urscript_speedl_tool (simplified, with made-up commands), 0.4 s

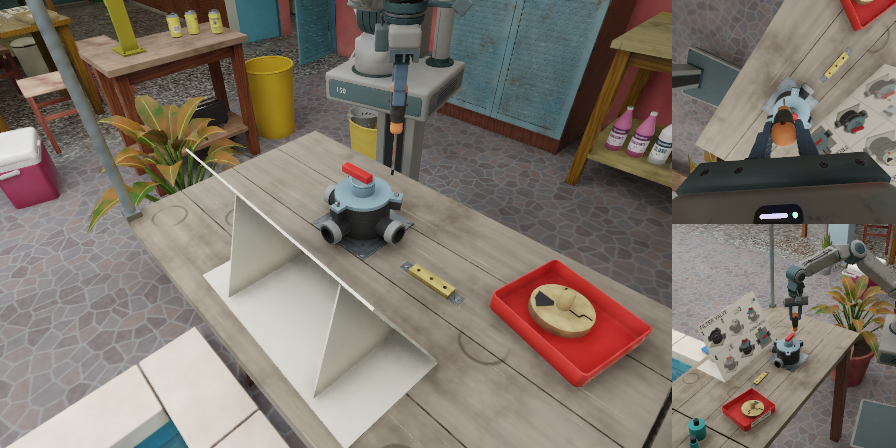R 102 289 697, -1 100 0, -6 0 -100, 30. Camera 581, -2 65 76, 100 3 0

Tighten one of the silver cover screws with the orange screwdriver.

speedl(in_tool([0.009, 0.063, -0.007, -0.01, 0.00, -1.92]), a=5)
rq_move(208)
